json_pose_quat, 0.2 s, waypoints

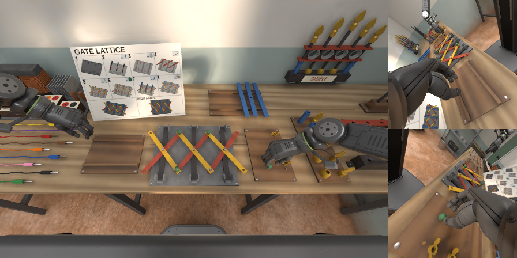R 363 -280 49, 0 0 -100, 1 100 0, 21, tips 13 22 105, 20 56 105, 5 56 105, -9 33 55, -18 33 50. L 413 362 151, 0 0 -100, 0 100 0, 20, tips 13 -23 104, 20 -56 105, 6 -56 105, -8 -34 56, -18 -33 50. Base. Head 0 55. Camera 125 0 598, 57 0 -82, 0 -100 0
{"right": {"position": [0.363, -0.280, 0.049], "rotation": [0.001, -0.004, -1.000, -0.002], "gripper": 0.021, "thumb": [0.013, 0.022, 0.105], "index": [0.020, 0.056, 0.105], "middle": [0.005, 0.056, 0.105], "ring": [-0.009, 0.033, 0.055], "little": [-0.018, 0.033, 0.050]}, "left": {"position": [0.413, 0.362, 0.151], "rotation": [0.001, -0.002, 1.000, 0.001], "gripper": 0.020, "thumb": [0.013, -0.023, 0.104], "index": [0.020, -0.056, 0.105], "middle": [0.006, -0.056, 0.105], "ring": [-0.008, -0.034, 0.056], "little": [-0.018, -0.033, 0.050]}, "base": [0.000, 0.000, 0.000], "head": [0.000, 0.959]}

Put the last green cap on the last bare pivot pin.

{"right": {"position": [0.362, -0.282, 0.047], "rotation": [0.001, -0.003, -1.000, 0.000], "index": [0.020, 0.055, 0.106], "little": [-0.017, 0.033, 0.050]}, "left": {"position": [0.413, 0.362, 0.150], "little": [-0.017, -0.033, 0.050]}}
